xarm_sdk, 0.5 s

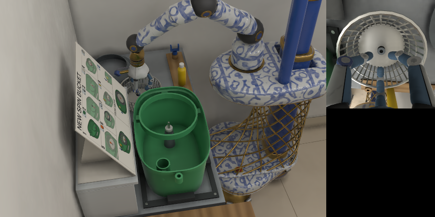R 548 44 77, 0 0 -100, -39 -92 0, 40, tips 0 -28 146, 24 14 146, -24 13 146. Base. Camera 592 1432 1386, -7 -69 -72, -99 14 -4
arm.set_servo_cartesian([548.1, 43.6, 76.8, -179.8, -0.1, -23.2])
arm.set_gripper_position(236)
arm.move_thumb(0.0, -27.9, 146.3)
arm.move_index(24.3, 13.7, 146.5)
arm.move_middle(-23.9, 13.5, 146.2)
base.move(0.0, 0.0, 0.0)

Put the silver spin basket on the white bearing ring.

arm.set_servo_cartesian([547.7, 43.1, 19.9, -179.7, -0.2, -23.3])
arm.set_gripper_position(221)
arm.move_thumb(0.0, -25.9, 146.3)
arm.move_index(22.3, 12.7, 146.5)
arm.move_middle(-21.9, 12.5, 146.2)
